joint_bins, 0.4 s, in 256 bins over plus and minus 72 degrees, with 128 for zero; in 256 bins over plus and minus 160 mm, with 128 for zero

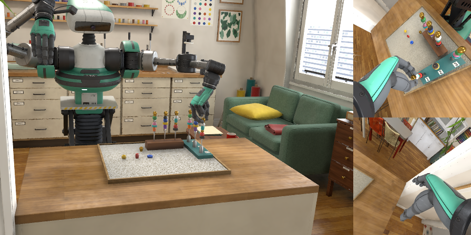R joints 110 41 -69 87 -107 96 -137, 575 -175 424, 0 0 -100, 100 0 0, 96, tips 15 -12 123, 21 106 124, 4 106 125, -13 107 122, -28 104 102. L joints 97 59 -88 63 106 -91 -82, 542 432 181, -2 34 -94, -6 94 34, 9, tips 16 -35 124, 24 -60 125, 6 -59 125, -10 -43 56, -22 -41 51. Torso joints 290. Base. Camera 1923 -144 563, -92 30 -25, 30 95 5

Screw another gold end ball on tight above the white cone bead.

128 128 128 128 128 128 128 255 128 128 128 128 128 128 128 128 128 128 128 128 128 128 128 130 121 123 124 122 109 50 0 127 128 128 128 128 128 128 128 128 128 128 128 128 128 128 129 128 128 128
